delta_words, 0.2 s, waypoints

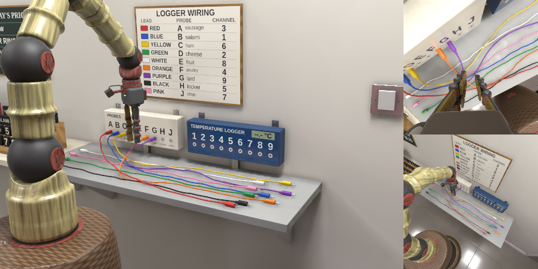R -245 431 1496, 0 100 2, 50 2 -87, 22. Base. Camera 549, -1 28 96, 100 3 0

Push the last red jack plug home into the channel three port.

R right 44 up 1 near 51 tipnear 1 cw 9 B500500500
